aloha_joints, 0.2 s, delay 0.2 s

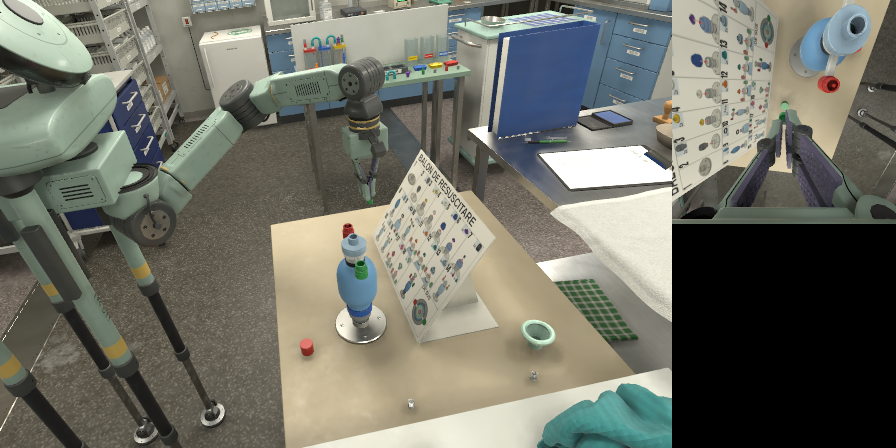R joints -41 116 78 85 65 103 31, 738 -61 292, 0 0 -100, -99 -15 0, 3. Torso joints 603. Base. Camera 575 -864 767, 8 82 -57, 98 -17 -10
[-0.714, 2.021, 1.365, 1.491, 1.127, 1.796, 0.546, 0.03, 0.603, 0.000, 0.000, 0.000]

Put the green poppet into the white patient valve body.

[-0.508, 2.043, 1.340, 1.503, 1.101, 1.806, 0.607, 0.00, 0.603, 0.000, 0.000, 0.000]
